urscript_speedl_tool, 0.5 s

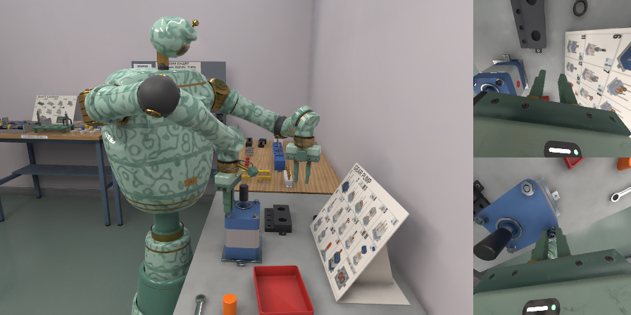R -23 441 955, 0 100 0, -33 0 -94, 16. L 227 399 1095, 0 100 0, 94 0 -33, 26. Base. Camera 621, 0 28 96, 100 0 0

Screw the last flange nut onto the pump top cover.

speedl(in_tool([-0.001, 0.002, 0.022, 0.00, 0.00, 0.00]), a=5) # right
rq_move(255) # right
speedl(in_tool([0.000, 0.000, 0.000, 0.00, 0.00, 0.00]), a=5) # left
rq_move(194) # left
set_base([0.000, 0.000, 0.000])
